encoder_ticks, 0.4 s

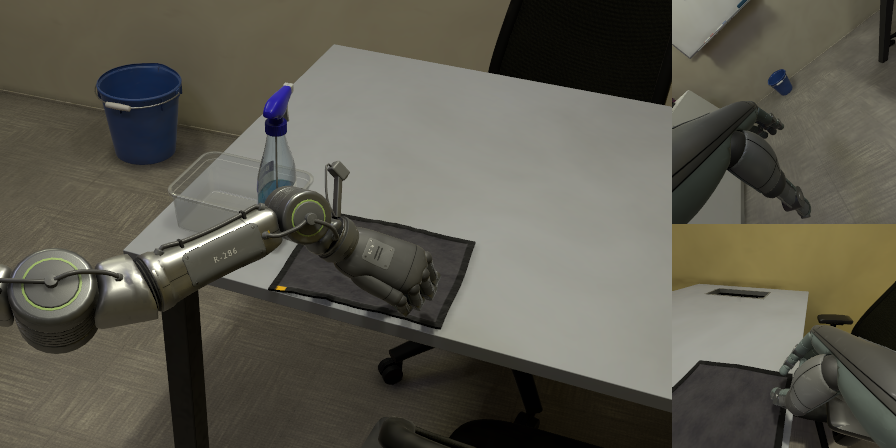R joints 26 77 43 41 -53 76, 562 -1035 811, 54 -11 -83, -12 -99 5, 12, tips 18 34 148, 18 77 150, 8 52 89, -12 48 79, -25 46 71. L joints 43 19 102 16 -107 15, 729 265 758, 0 0 -100, -100 0 0, 114, tips 18 13 147, 25 -124 148, 5 -124 149, -15 -125 145, -33 -123 122. Torso joints 487. Camera -574 -1288 1694, 79 26 -56, 33 -94 2
2342,2922,2538,2515,1446,2910,12,18,34,148,18,77,150,8,52,89,-12,48,79,-25,46,71,2540,2259,3214,2226,833,2220,114,18,13,147,25,-124,148,5,-124,149,-15,-125,145,-33,-123,122,487

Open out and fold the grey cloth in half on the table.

2381,2914,2481,2498,1443,2944,13,18,34,148,18,77,150,7,52,88,-13,48,78,-25,47,72,2540,2259,3214,2227,833,2220,114,18,13,147,25,-124,148,5,-124,149,-15,-125,145,-33,-123,122,487
